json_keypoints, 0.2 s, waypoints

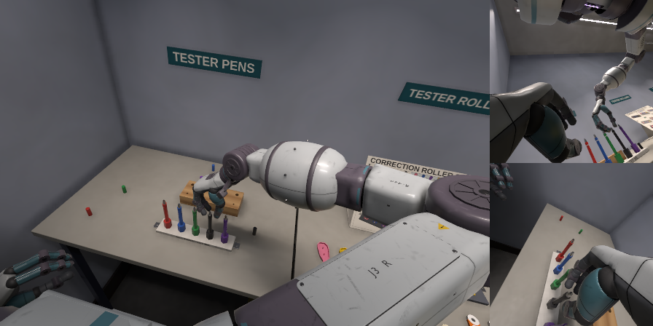R 573 -124 995, -3 -11 -99, 31 95 -11, 23, tips 21 36 153, 33 80 154, 9 79 154. L 292 177 966, 78 -57 -26, -21 15 -97, 30, tips 22 -33 154, 30 -83 155, 6 -84 154. Base. Camera 74 -304 1598, 79 13 -60, 23 -97 8
{"right": {"points": [576.5, -110.7, 1114.6, 566.5, -143.9, 997.7, 579.6, -103.5, 992.9], "thumb": [20.9, 36.3, 152.8], "index": [33.3, 79.7, 154.1], "middle": [8.6, 79.2, 154.0]}, "left": {"points": [199.1, 245.8, 997.6, 287.2, 181.0, 942.2, 297.8, 173.5, 990.1], "thumb": [21.6, -33.2, 153.7], "index": [29.6, -82.9, 154.5], "middle": [6.0, -83.5, 154.4]}, "base": [0.0, 0.0, 0.000]}

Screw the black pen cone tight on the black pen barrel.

{"right": {"points": [574.5, -110.6, 1114.4, 572.8, -144.5, 997.3, 574.5, -102.2, 992.8], "index": [33.3, 80.0, 154.0], "middle": [8.6, 79.1, 154.0]}, "left": {"points": [199.3, 245.6, 997.6, 287.3, 180.8, 942.1, 297.9, 173.2, 990.2], "thumb": [21.8, -33.2, 153.7], "index": [29.6, -83.2, 154.2], "middle": [5.6, -83.5, 154.4]}, "base": [0.0, -0.1, 0.000]}
